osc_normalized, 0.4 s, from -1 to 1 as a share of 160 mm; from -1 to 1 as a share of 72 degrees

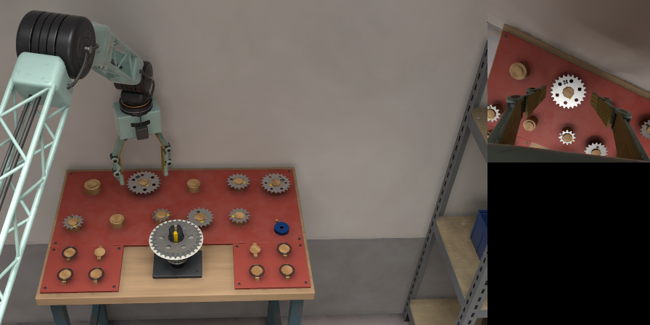R 927 -228 61, -2 0 -100, 30 -96 0, 118. Base. Camera -513 -428 1343, 76 -5 -65, -4 -100 3

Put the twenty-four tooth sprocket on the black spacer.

[0.001, 0.004, -0.040, 0.000, 0.000, 0.000, -0.35, 0.000, 0.000, 0.000]
